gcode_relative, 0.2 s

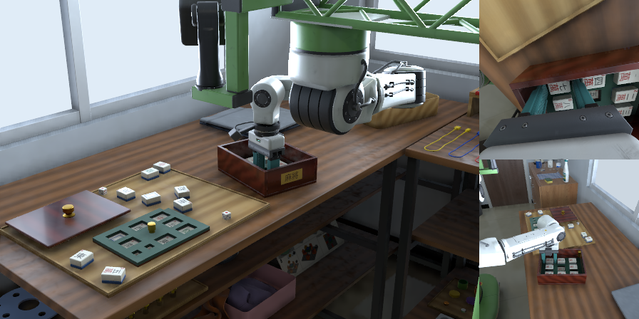R 650 -228 32, 0 0 -100, 96 -27 0, 48. Base. Camera -253 926 675, 60 -70 -38, -76 -65 -1

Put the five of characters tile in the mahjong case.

G91 G1 X-0.7 Y0.5 Z15.2
